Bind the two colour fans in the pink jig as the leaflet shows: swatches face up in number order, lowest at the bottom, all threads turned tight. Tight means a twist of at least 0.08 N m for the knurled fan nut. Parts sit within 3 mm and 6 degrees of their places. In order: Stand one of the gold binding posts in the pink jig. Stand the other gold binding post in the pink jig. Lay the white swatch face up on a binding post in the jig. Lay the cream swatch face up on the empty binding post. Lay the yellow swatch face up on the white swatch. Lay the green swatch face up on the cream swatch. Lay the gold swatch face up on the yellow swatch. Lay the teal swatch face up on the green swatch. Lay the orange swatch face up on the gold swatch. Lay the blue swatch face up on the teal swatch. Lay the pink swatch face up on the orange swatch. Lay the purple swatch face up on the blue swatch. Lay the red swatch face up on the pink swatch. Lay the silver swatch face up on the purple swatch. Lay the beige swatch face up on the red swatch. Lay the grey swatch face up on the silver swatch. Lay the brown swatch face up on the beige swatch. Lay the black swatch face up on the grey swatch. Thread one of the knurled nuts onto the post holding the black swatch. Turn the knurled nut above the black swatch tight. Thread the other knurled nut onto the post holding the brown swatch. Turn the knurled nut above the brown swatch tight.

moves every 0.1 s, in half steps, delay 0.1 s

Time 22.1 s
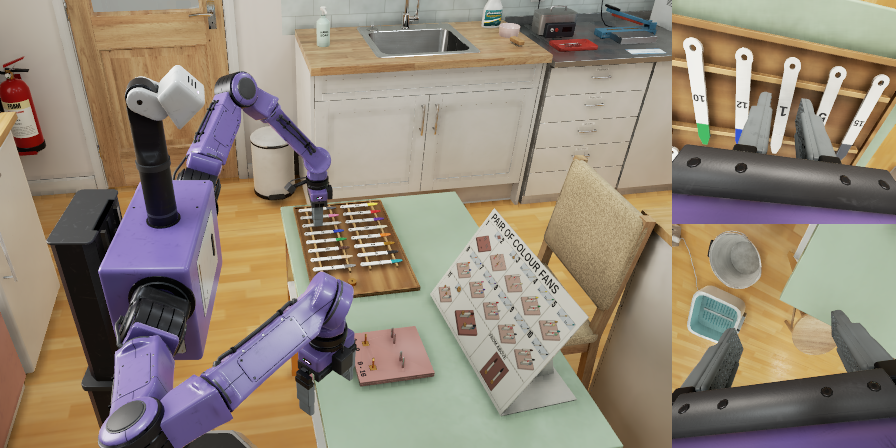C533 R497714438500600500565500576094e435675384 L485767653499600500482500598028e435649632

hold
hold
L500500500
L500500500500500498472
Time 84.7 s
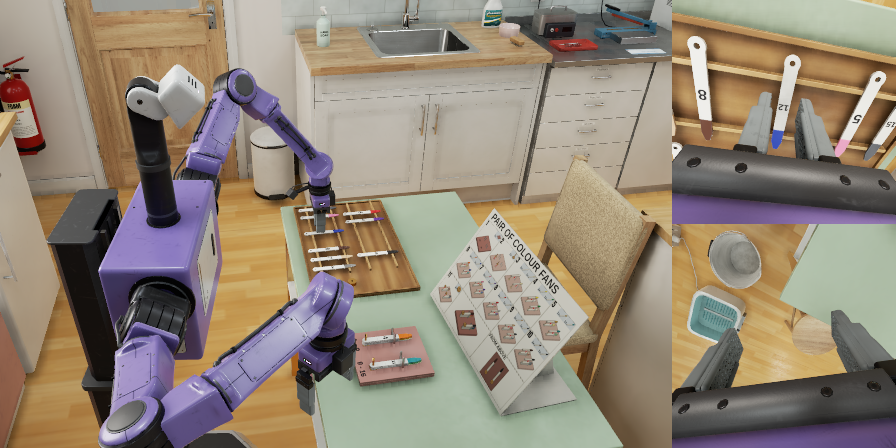C533 R497714438500600500565500576094e435675384 L488765642500600500482500598028e434647630

L500516500e515504496
L498530502e527508495
L498528502e525508494
L498516502e514504498
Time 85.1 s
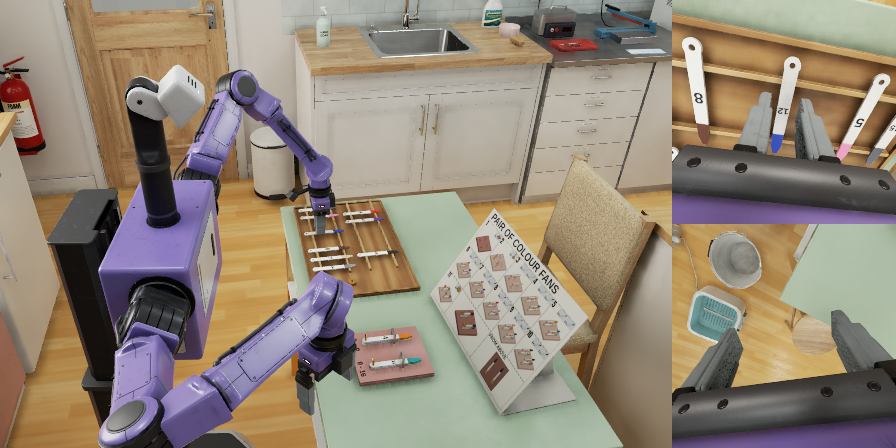C533 R497714438500600500565500576094e435675384 L487767642500600500482500598028e436648630

L500506500
hold
hold
L500500500500500500472
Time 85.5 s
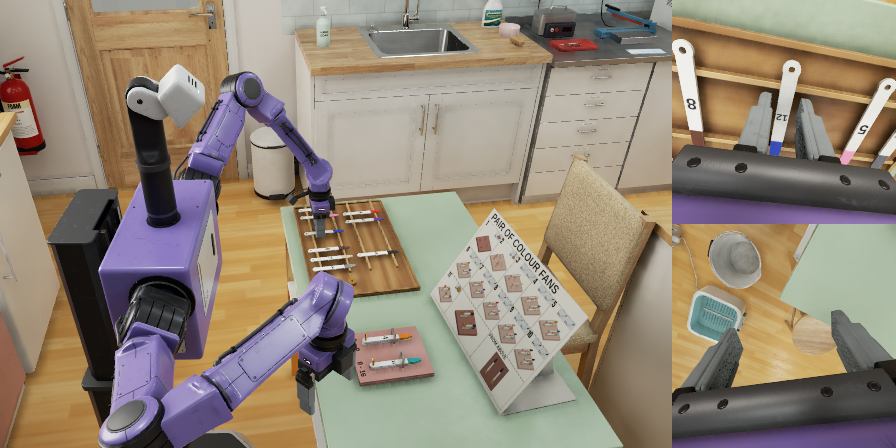C533 R497714438500600500565500576094e435675384 L487770643500600500482500598028e438648630

hold
hold
hold
hold
hold
